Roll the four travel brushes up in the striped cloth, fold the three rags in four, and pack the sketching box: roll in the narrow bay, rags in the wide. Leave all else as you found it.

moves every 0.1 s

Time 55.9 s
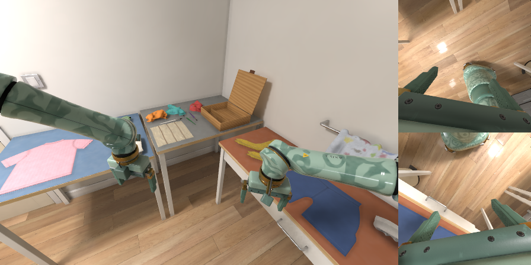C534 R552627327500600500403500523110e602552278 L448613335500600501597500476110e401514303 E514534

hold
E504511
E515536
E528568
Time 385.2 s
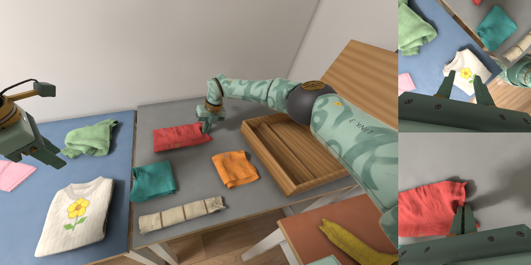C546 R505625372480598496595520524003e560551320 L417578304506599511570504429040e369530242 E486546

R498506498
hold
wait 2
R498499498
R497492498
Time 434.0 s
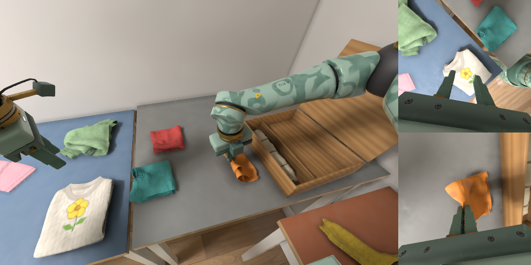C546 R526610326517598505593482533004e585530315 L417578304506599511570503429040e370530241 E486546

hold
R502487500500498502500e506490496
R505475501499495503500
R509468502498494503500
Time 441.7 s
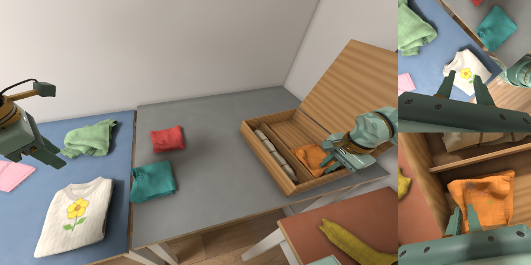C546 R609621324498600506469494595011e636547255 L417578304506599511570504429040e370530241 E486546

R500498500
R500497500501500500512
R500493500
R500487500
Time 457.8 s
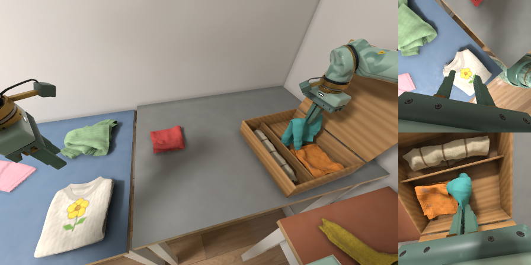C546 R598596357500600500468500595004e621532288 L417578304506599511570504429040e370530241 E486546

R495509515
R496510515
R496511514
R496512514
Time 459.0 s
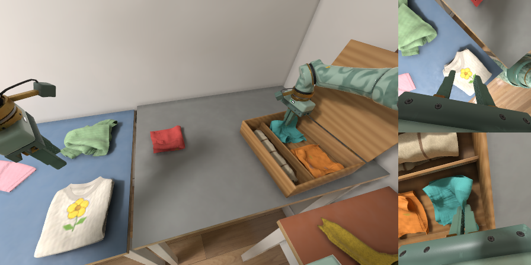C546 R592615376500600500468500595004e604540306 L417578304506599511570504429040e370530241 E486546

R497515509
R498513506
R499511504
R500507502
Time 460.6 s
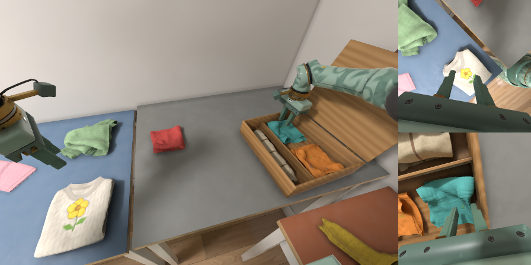C546 R592614378500600500468500595028e600541309 L417578304506599511570504429040e370530241 E486546

R499474500500501500500
R498474499500502500500
R496474498500503500500
R494476497500502500503
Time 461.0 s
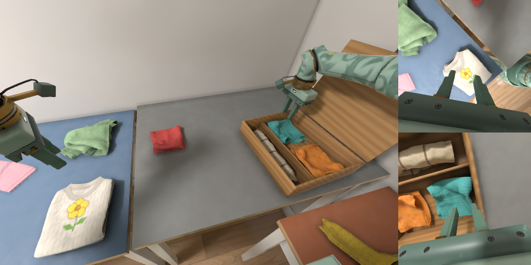C546 R590603378500600500471500596029e602536307 L417578304506599511570503429040e370530241 E486546

R496485497
R499494498
hold
hold
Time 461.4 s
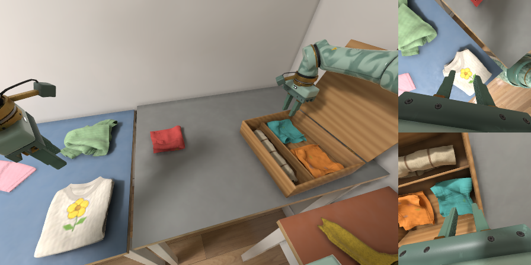C546 R590601377500600500471500596031e603534307 L417578304506599511570503429040e370530241 E486546

hold
hold
R487493499500506501500
R474487498500511501500
R466484497499513501500
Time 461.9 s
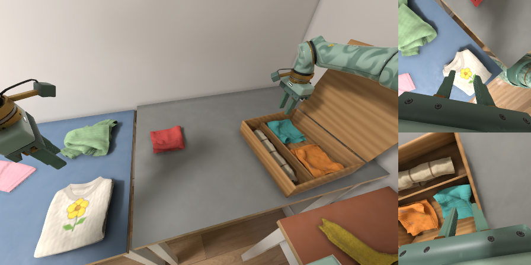C546 R583598377499600500481500598031e602533307 L417578304506599511570504429040e370530241 E486546

R466486497499513501503
R466488497500513501500
R466490496500514501500e491492504
R465492496499514502500e489494505
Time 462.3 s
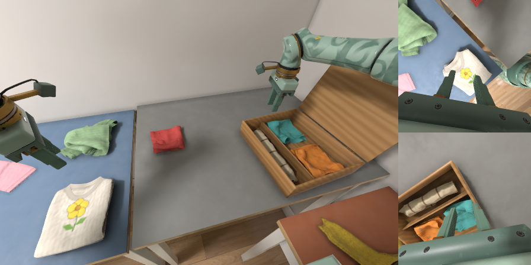C546 R569593375498600499501501600034e598530309 L417578304506599511570504429040e370530241 E486546

R465495496499513502500e488496506
R464498496499515501500
R462500496499517501500
R460501496499518502500
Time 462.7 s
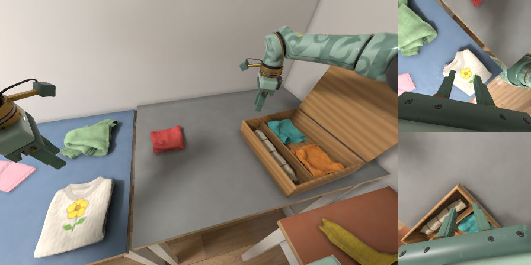C546 R553592374496600498523503597034e592528312 L417578304506599511570504429040e370530241 E486546

R460502496499517502503
R459502497498517501500
R458503496498518501500
R458504496499518502500
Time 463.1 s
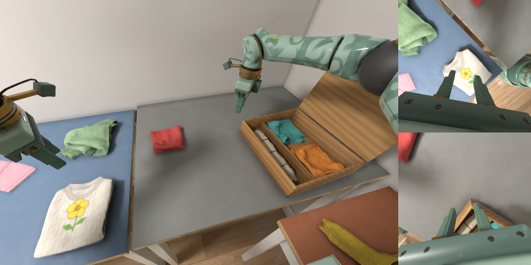C546 R536594372494600497547506588037e584530316 L417578304506599511570504429040e370530241 E486546

R458505496499518502500
R459506496498518502500
R459506496498517501503
R460507495499518501500
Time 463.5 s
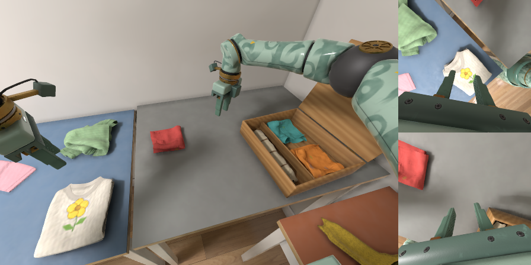C546 R519596371491600496567509573040e573532319 L417578304506599511570504429040e370530241 E486546

R461506495499518502500
R464507494499518502500
R466507494499517501500
R467509494499515501500
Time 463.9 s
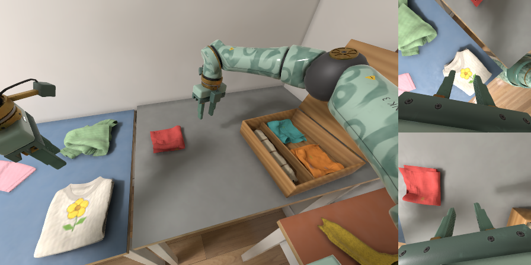C546 R503600369489599497584511554040e563536320 L417578304506599511570504429040e370530241 E486546

R468510495498512501500
R470512495498511501500
R471514494499510501500
R473516494499510501500
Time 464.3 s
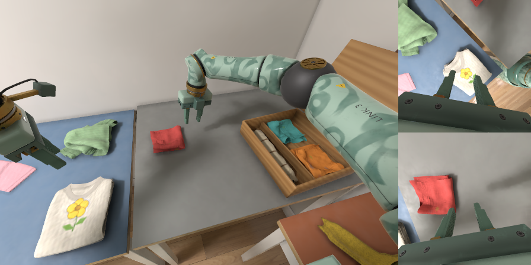C546 R491605367487599496591514539040e553540320 L417578304506599511570504429040e370530241 E486546

R474518495499511501500
R475519495499511501500
R477518495499510501500
R486511496499506501500
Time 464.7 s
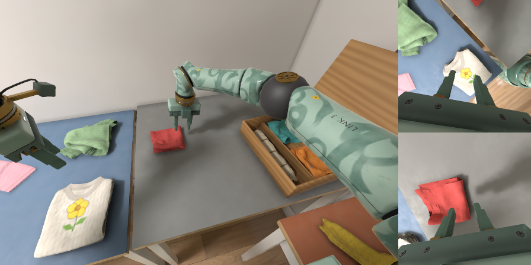C546 R481613365485599496596515525040e543546319 L417578304506599511570504429040e370530241 E486546

hold
hold
hold
R498508499
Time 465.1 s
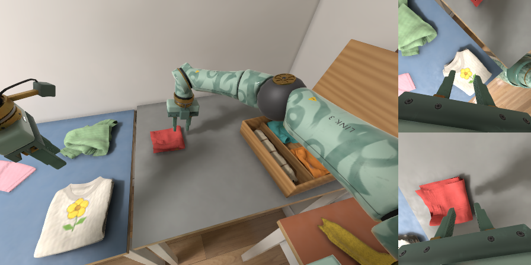C546 R480613365485599496596516525040e542546318 L417578304506599511570504429040e370530241 E486546

R496516499
R496520498
R498517499
R499515499
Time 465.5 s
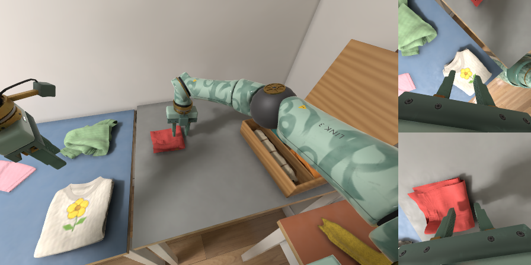C546 R479621364485599496596516525040e539551317 L417578304506599511570503429040e370530241 E486546

R500514499
R500510499
R500505500500500500494
R499502500500500501500
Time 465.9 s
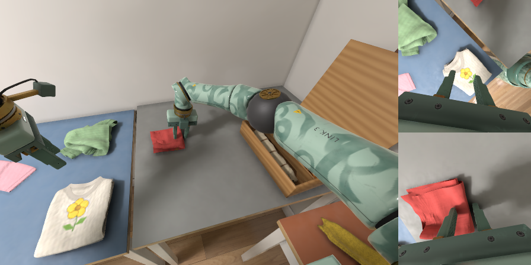C546 R479624364485599496596516525034e537554317 L417578304506599511570504429040e370530241 E486546

R498502499500500502495
R496502499
R496502498499500502494
R495502498499500503500
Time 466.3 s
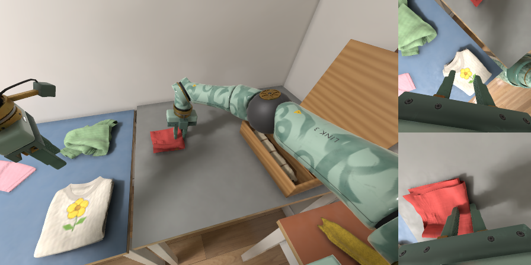C546 R478624364483598496595518524024e537554316 L417578304506599511570504429040e370530241 E486546

R495501498499500503494
R494501498
R495501498500500502493
R495501498500500503500
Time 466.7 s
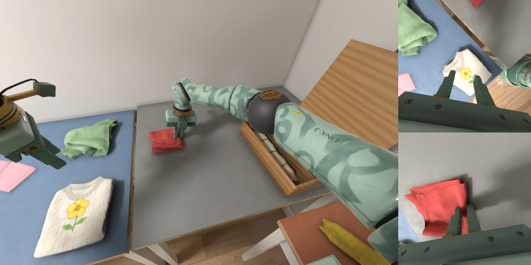C546 R477624364480598495595520524012e538554316 L417578304506599511570503429040e370530241 E486546

R496501498499500503494
R495501498499500502494
R495500499
hold
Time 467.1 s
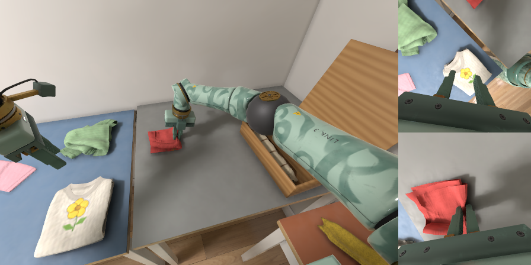C546 R475624363478597494594522524008e537555316 L417578304506599511570504429040e370530241 E486546

hold
hold
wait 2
R499495499
R497488499
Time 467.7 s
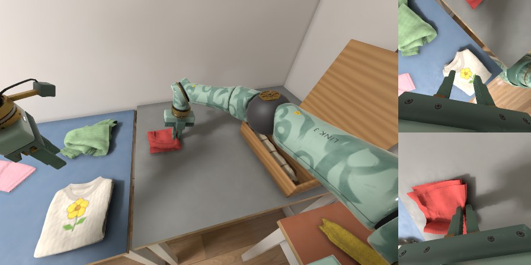C546 R474623363478597494594523524008e537554316 L417578304506599511570503429040e370530241 E486546

R497483500501500499500
R497482499501500498500
R497482498500500498500
R496481499500500498500
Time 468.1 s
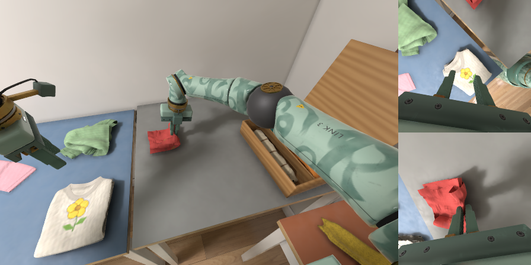C546 R473616362480598495595520524007e536550317 L417578304506599511570503429040e370530241 E486546

R496481499500500498500
R496481499501500498500
R497488498
R499495499500500499500
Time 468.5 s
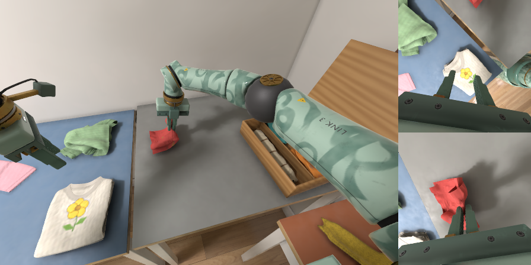C546 R471610362483598496595518524007e535546317 L417578304506599511570504429040e370530241 E486546

hold
R500499500
hold
hold
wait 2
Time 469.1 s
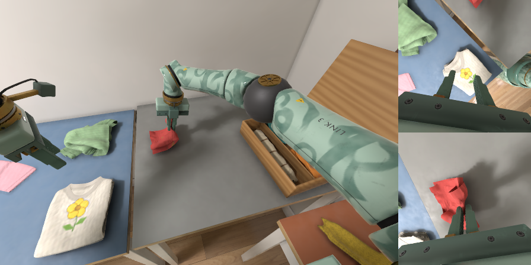C546 R471610362483598496595517524007e534546316 L417578304506599511570503429040e370530241 E486546

R497488499501500498500
R495477498501500496500
R494470498501500496500
R497470498501499496500
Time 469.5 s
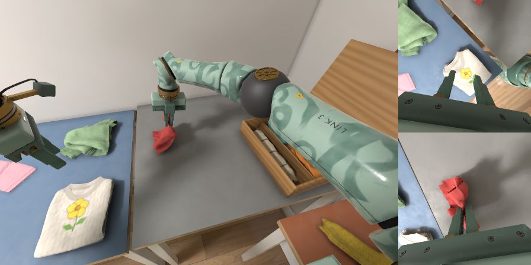C546 R470603362487599497596513524007e531541315 L417578304506599511570503429040e370530241 E486546

R502469499502496496500
R506467498502493496500
R510469497502491496500
R512471496501490497500
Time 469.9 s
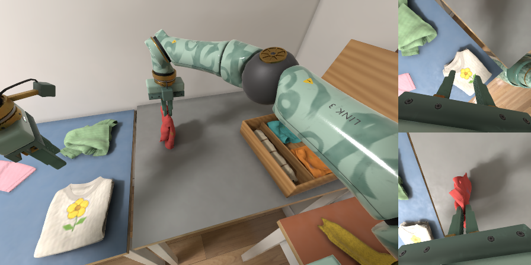C546 R472590361493600499594507533006e531532315 L417578304506599511570503429040e370530241 E486546

R516476496501488497500
R519480496501487498495
R524483496501486498500
R527485496500487498500
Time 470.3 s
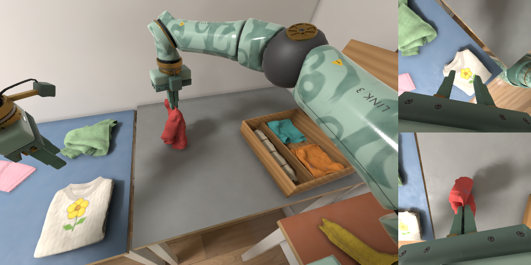C546 R479581359496600500587503549002e540525317 L417578304506599511570503429040e370530241 E486546

R532488495500487497500
R532492495501487497500
R521495497
R508498498500497500500
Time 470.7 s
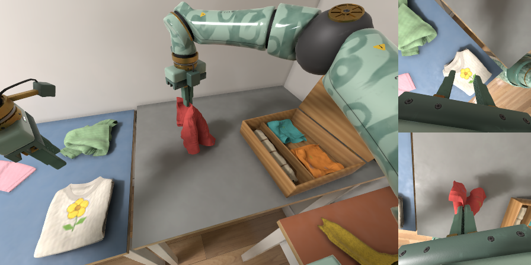C546 R491578358500600501578500563002e551520318 L417578304506599511570503429040e369530241 E486546

R501500499499499500500
hold
hold
hold
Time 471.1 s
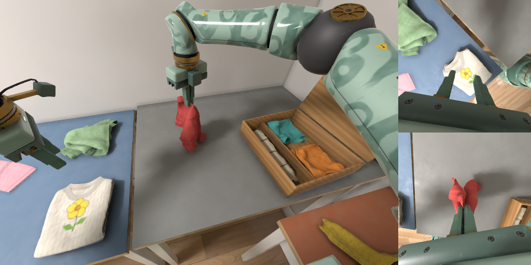C546 R491578358500600500577501563002e552521318 L417578304506599511570503429040e370530241 E486546

hold
hold
hold
hold
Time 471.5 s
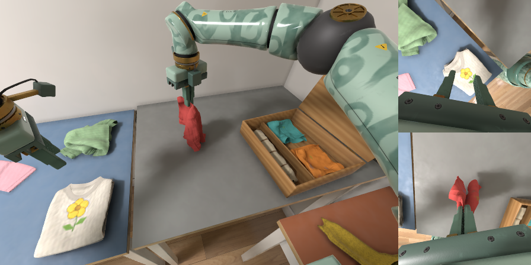C546 R491578358500600500577500563002e552521318 L417578304506599511570503429040e370530241 E486546

hold
hold
hold
hold
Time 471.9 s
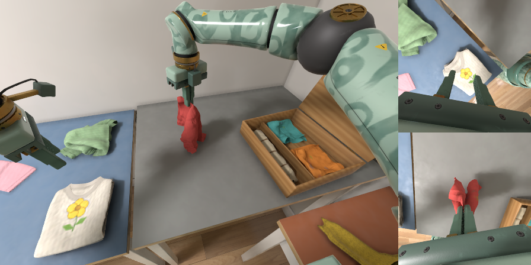C546 R491578358500600500577501563002e552521318 L417578304506599511570503429040e370530241 E486546

hold
hold
hold
hold
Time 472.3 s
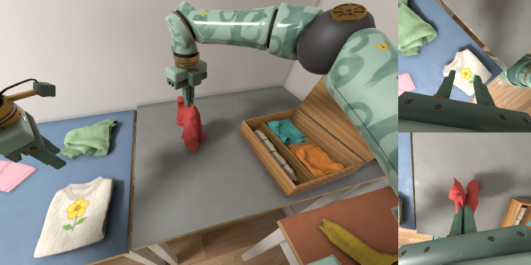C546 R491578358500600500577500563002e552521318 L417578304506599511570503429040e370530241 E486546

hold
hold
hold
hold
